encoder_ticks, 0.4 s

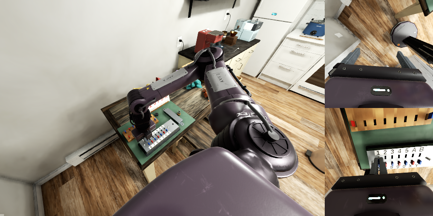R joints 95 47 -115 118 -70 -6 160, 391 -183 79, 0 0 -100, -2 -100 0, 4. L joints 154 38 -143 102 -76 44 89, 468 275 366, 0 0 -100, -74 -67 0, 110. Torso joints 841. Base. Head -42 48. Camera 115 -52 660, 50 -45 -74, -67 -75 0
3134,2583,743,3385,1253,1977,3863,4,3805,2477,417,3213,1182,2547,3057,110,841,0,0,2048,1572,2593

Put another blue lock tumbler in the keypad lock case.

3122,2571,722,3371,1277,1958,3857,19,3804,2477,417,3214,1183,2546,3059,110,842,0,0,2048,1573,2593
